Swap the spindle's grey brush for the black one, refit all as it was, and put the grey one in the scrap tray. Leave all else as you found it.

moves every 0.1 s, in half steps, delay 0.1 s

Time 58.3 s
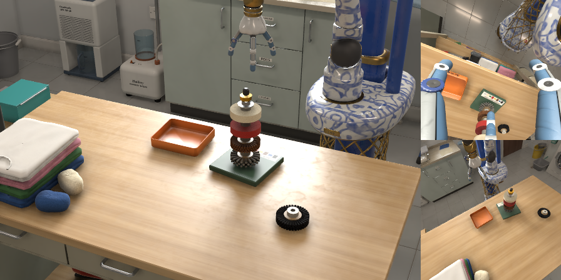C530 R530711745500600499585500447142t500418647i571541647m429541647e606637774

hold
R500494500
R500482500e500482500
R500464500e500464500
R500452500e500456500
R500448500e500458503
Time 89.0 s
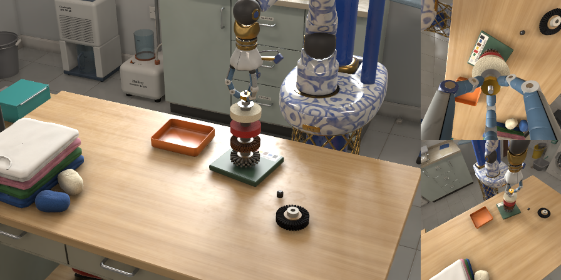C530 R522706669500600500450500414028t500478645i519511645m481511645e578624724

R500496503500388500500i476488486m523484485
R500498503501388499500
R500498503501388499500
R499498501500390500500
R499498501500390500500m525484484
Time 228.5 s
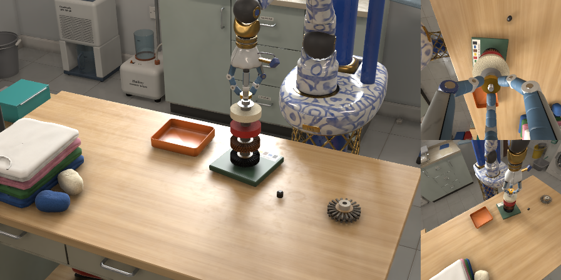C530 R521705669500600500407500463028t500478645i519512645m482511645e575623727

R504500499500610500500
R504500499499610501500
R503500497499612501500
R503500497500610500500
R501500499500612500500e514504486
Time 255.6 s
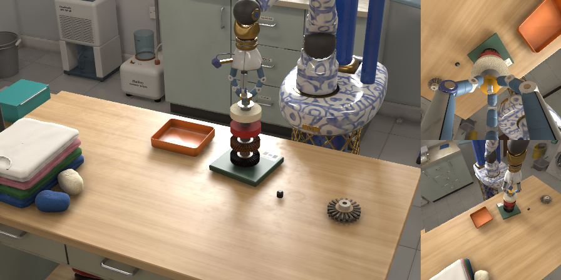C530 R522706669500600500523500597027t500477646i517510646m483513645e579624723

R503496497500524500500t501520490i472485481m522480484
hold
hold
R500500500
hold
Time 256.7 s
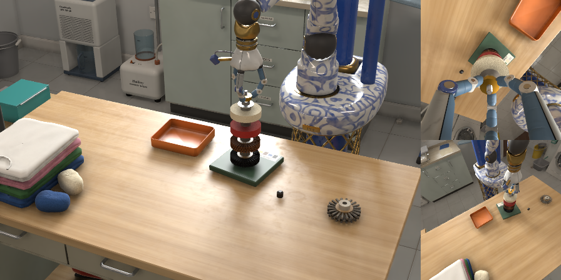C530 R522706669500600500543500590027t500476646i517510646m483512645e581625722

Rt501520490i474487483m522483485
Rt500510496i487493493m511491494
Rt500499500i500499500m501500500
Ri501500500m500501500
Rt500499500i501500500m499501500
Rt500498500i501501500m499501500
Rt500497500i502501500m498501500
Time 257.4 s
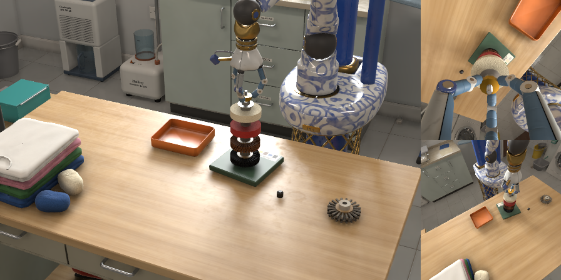C530 R522706669500600500543500590032t500474646i519511647m481513646e581625722

hold
Rt500500499
Rt500501500i504502500m497500500
Rt500500501i504502500m497500501
R501498499500484500500i504502500m497500501
R503496497500462500500
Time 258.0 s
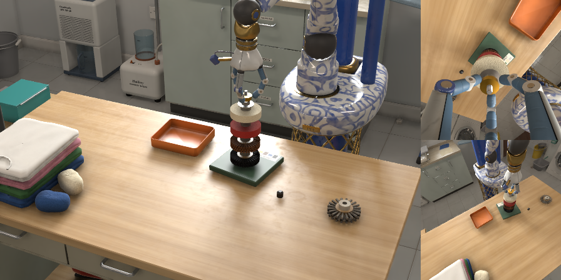C530 R522706669500600500543500590038t500472646i523513647m477514646e581625722

R503496497500436500500
R501498499499412499500m499501500
R500500500499398499500
R500500500500396500500
R500500500500396500500
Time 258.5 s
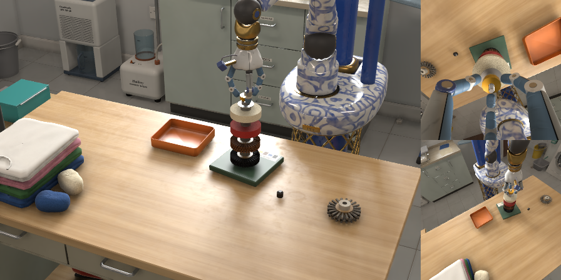C530 R522706669500600500489500599041t500472647i525515647m476514647e579624724

R500500500501394499500
R500500500501396499500t500499500
R500498500499396499500
R500498500499396499500
R499500501500396500500t500501500m500499500
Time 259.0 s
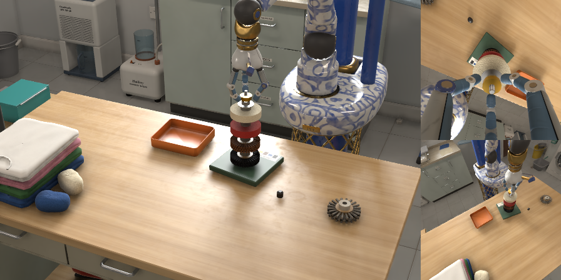C530 R522706669500600500407500537042t500471647i525515647m475515647e576624726

R499500499500408500500t500506500i495497500m505497500
R500500500500426500500t500512500i490494500m510494500
R500500500500454500500t500504498i494497498m505497498
R500500500501482499500t500508495i487492493m513492493
R500500500501496499500t500515491i479486486m523488486
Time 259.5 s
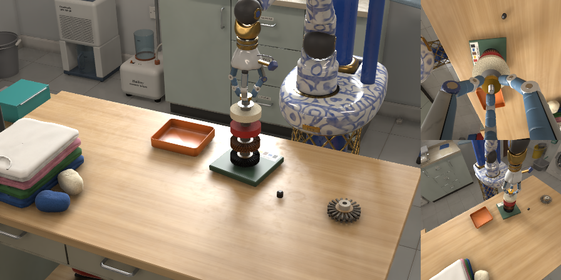C530 R522706669500600500406500466032t500478647i521513647m478512647e575623728

Rt500517492i477485485m525487485
Rt500518491i476484484m526487484
R503498500500516500500t500518491m526486484
R503496500499540501500
R503496500499554501500
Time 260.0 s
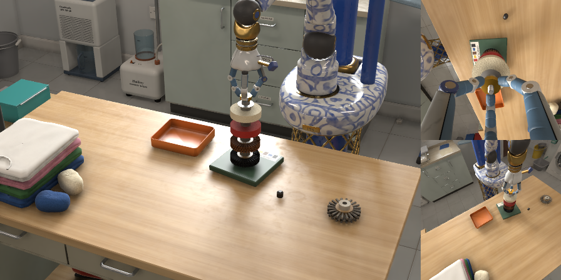C530 R522706669500600500406500467028t500479645i519512645m480512645e575624727

R503498500500558500500
R501496499500560500500i473487484m523483485
R501496499500560500500m521482485
R501496499500560500500
R503496497500560500500
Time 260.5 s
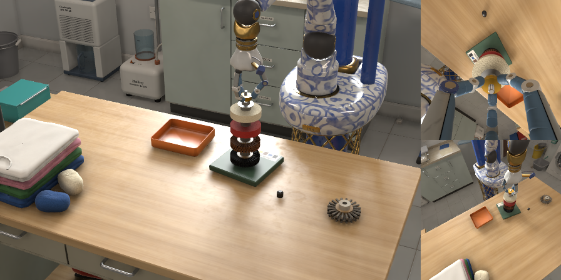C530 R522706669500600500401500512028t500479645i521509645m483514645e575624726

R501496499499550501500i471489483m521480485
R501496499500534503500
R501496499501524501500
R500496497500522500500i469491483m519479485
R499498499500520500500i468492483m520484486
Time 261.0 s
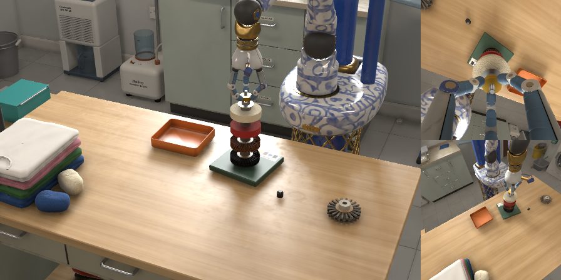C530 R522706669500600500415500553028t500479644i523508646m482510645e576624726

R499498499500520500500
R499498499500522500500
R499498499499522501500
R500500500500500500500
Ri468493482
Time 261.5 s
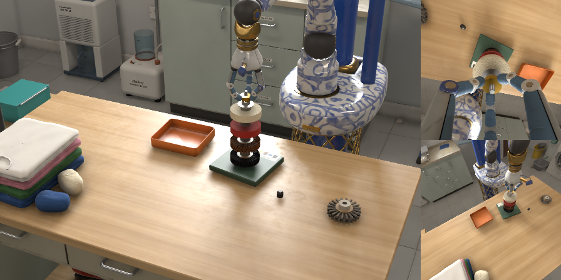C530 R522706669500600500425500566027t500479644i522508646m482509645e577624726

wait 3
Rt501515493i472489484m520488488
Rt500507497i486496494m509494495
Rt500499500i500500501m500500501
R500498500i500501500m499500500
R500498500500500500500t500499500i501501500m499500500
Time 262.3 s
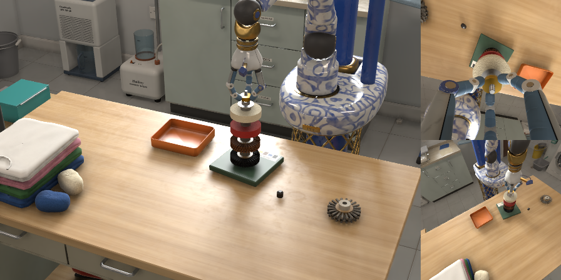C530 R522706669500600500424500564029t500479645i523509646m481509645e577624726

R500500500t500498499i501501499m499501499
Rt500498500m499501500
Ri500501500m499501500
Rt500500501i500501500m499500500
Rt500499500i500502500m498502500
Rt500497501m497503501
R500486500i500502501
R500468500t500497501m498502501
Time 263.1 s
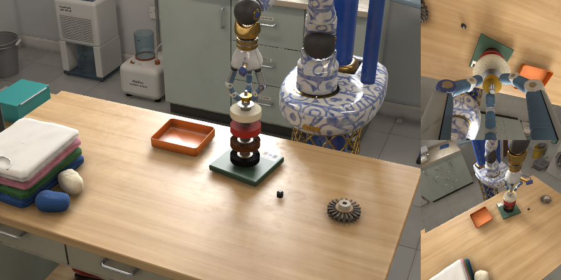C530 R522706669500600500424500564037t500475645i525512646m477512645e577624726

R502454496500492500500t500498501i500502501
R507446487500480500500t500499501i499501500m500501500
R523458461500466500500
R541482433500456500500
R548512418501450499500
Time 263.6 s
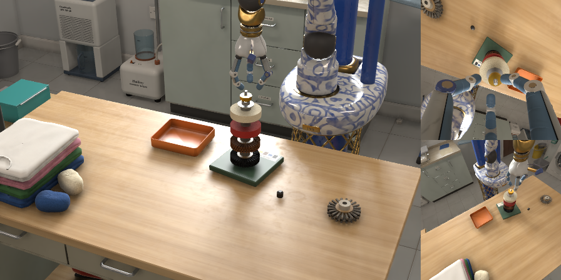C530 R526695663500600500413500549041t500472647i524514647m476514646e577624726

R550536419501446499500
R541560436499446499500
R531580454497446500500
R523592464497446500500
R520596469499446499500
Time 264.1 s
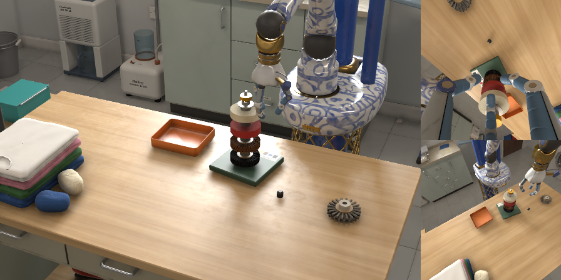C530 R536709645500600501400500501041t500472647i524514647m476514646e577629714

R520598472500448500500
R520598472500448500500
R519596471499446499500
R519596471499446499500
R519592474497448500500
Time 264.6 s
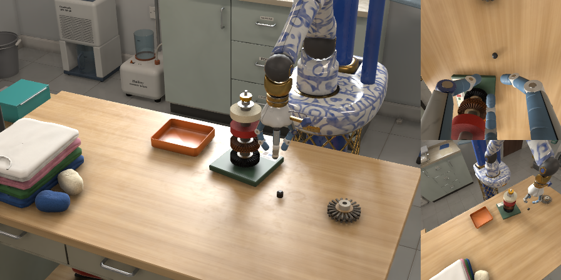C530 R542736637500600501412501452041t500472647i524514647m476514646e574637703

R517586475497448500500
R513568479499456499500
R509548486500466500500
R506526492499480501500
hold
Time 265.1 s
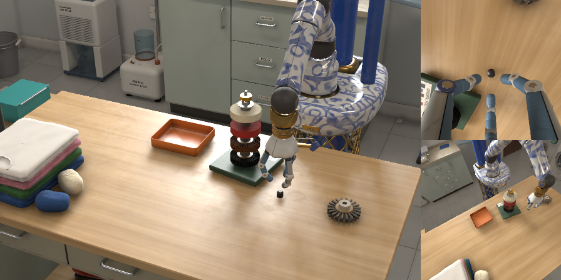C530 R545755631500600501438501421041t500472647i524514647m476514646e571646693

hold
hold
hold
R499510501t500501500i500499500
R499522501t500504499i495497499m504498499
R497532500t500502500i498499500m501499500
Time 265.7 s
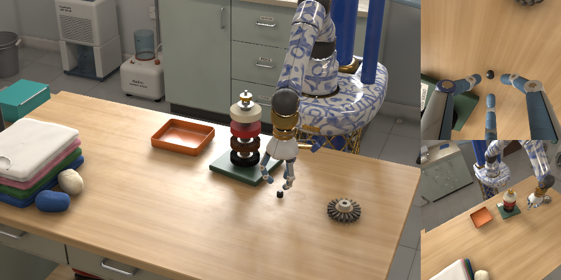C530 R545756631499600500439500421041t500472647i524514647m476514646e570647693

R499536499t500503499i497498499m503498499
R500534500t500500501i501500500m500500501
R501526501t500502500i498499500m501499500
R500516500t500504501i497498501m503498501
R500508500t500505500
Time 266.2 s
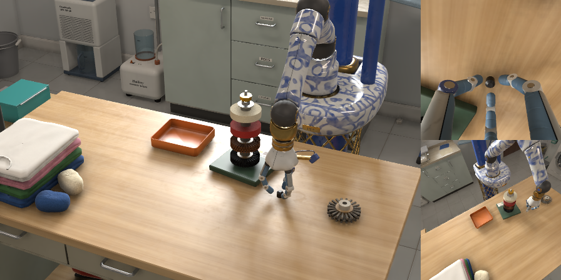C530 R545765631499600500439500421034t500475647i521512646m478513646e569651689

Rt500505500i496498500m504498500
Rt500506500i495497500m505497500
R500500500t500506500i495497500
Rt500506500i495497500m504498500
Rt500506500i495497500m505497500
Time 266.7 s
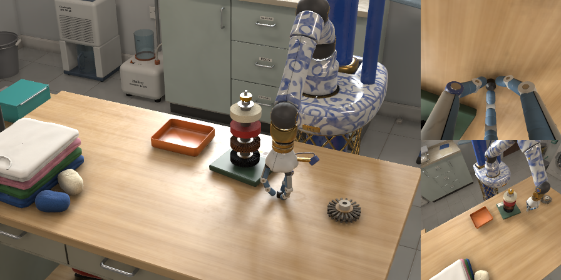C530 R545766631499600500439500421019t500484647i515509647m484509647e569652689

Rt500502499i498499499m502499499
Rt500504497i494496496m506496496
Rt500507495i490494493m510494494
Rt500509495i488493493m511493494
Rm511494495
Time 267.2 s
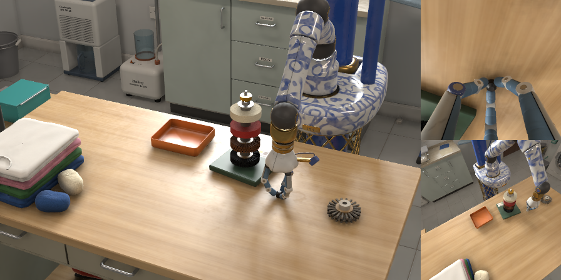C530 R545766631499600500439500421015t500486646i513507646m486508646e569652689

R499496501i489495495
R500482500
R500462500
R497436503
R496416507
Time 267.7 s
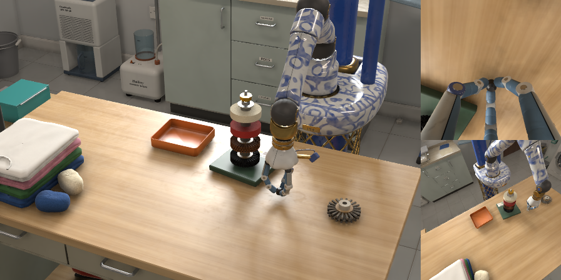C530 R545764631499600500439500421014t500487646i513508646m486508646e570650690

R491406514
R487402521
R481402526
R481404529
R480406531
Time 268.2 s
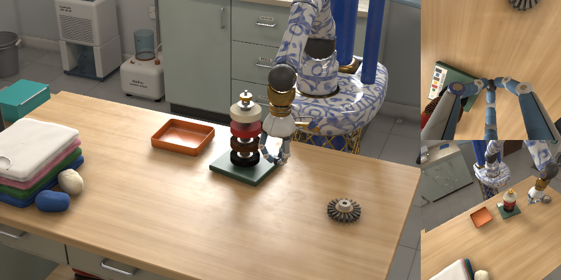C530 R542737635499600500439499421014t500487646i513508646m486508646e571638702

R478406529
R478404529
R478406529
R478410535
R472414543
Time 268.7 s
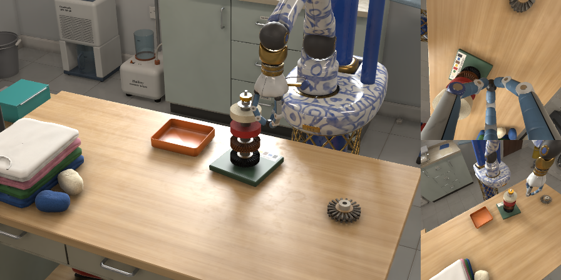C530 R537714643499600500439499421014t500487646i513508646m486508646e573629715

R462426556
R455444566
R452466571
R455482571
R465494556
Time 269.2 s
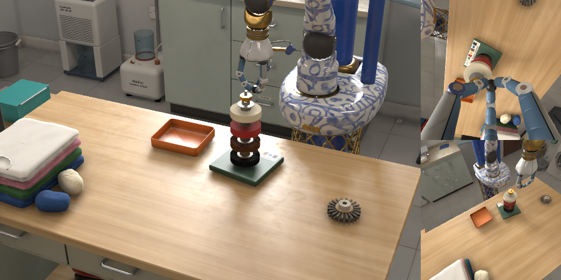C530 R527694660499600500439499421014t500487646i513508646m486508646e573624727

R477498536
R488500517
hold
hold
Rt500507497m511493494
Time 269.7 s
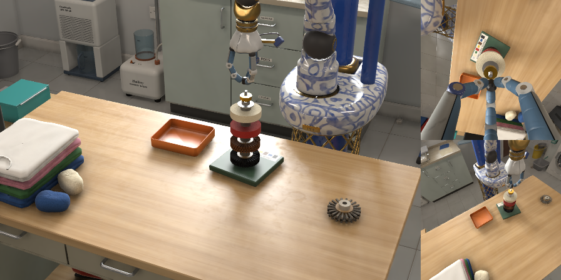C530 R521693669499600500439500421014t500487646i513508646m486508646e573623731

R500502500
R501512501
R504522502
R504526502
R501524501
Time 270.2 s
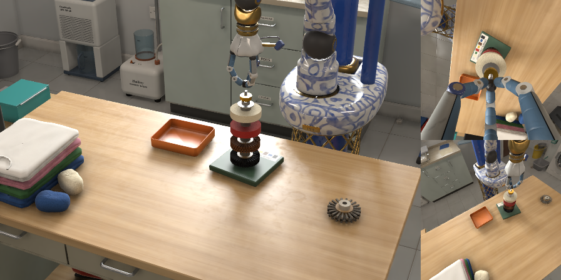C530 R522696669499600500439500421014t500486646i513507646m485508646e573623731

R500520500
R500512500
R500506500
hold
hold
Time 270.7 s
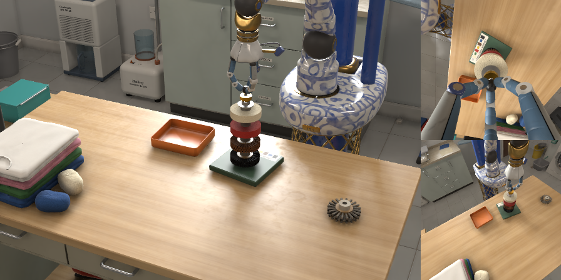C530 R522700669499600500439500421014t500486646i513507646m485508646e573623731

Ri490494495m512494494
R500500500t500511495i486491492m516492491
R500504500t500521488i474485481m528485480
R500510500t500531478i463479465m538479465
R500514500t500532477i462479464m538478464
R500516500m537478464
